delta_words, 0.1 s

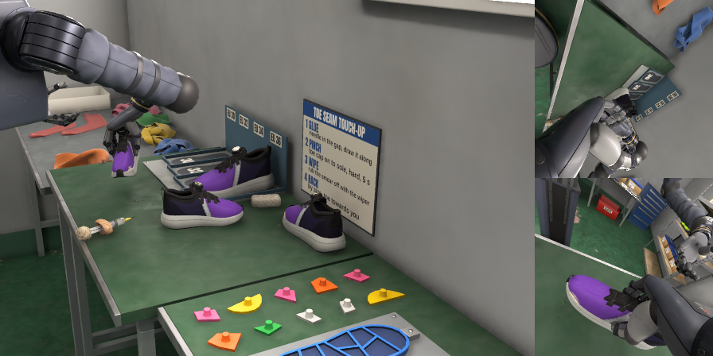R -405 530 1667, 5 100 0, -99 5 -13, 38, tips 16 19 124, 21 74 125, 4 71 125, -12 72 121, -28 73 109. L -582 401 1772, 94 -33 8, -34 -94 6, 73, tips 15 -3 124, 21 -91 125, 4 -91 125, -12 -91 121, -27 -89 109. Base. Camera 1504, 0 34 94, 100 0 0

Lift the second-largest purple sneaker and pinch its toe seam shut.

R right 32 up 38 away 1 tipnear 1 cw 6 tipright 4 close 17t501525493i499484496m500491497r500497500l500499500 L right 29 down 2 near 22 cw 1t500500500i500500500m500500500r500500500l499497498 B500500500
